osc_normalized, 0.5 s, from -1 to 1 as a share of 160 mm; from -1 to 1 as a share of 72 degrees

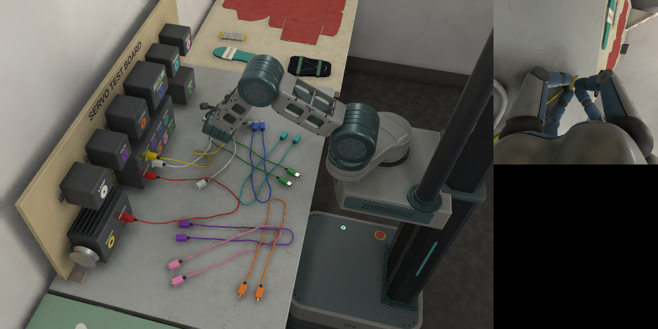R 516 -161 848, -1 -85 -53, -72 -37 59, 13, tips 0 -22 155, 10 0 150, 0 10 150, -19 0 155. Base. Camera 223 992 1932, 15 -63 -76, -97 -24 1

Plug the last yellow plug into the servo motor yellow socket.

[-0.002, 0.042, 0.210, 0.000, 0.000, 0.000, 1.00, 0.000, 0.006, -0.004, -0.014, 0.000, -0.012, 0.000, -0.020, -0.013, 0.021, 0.000, -0.015, 0.000, 0.000, 0.000]
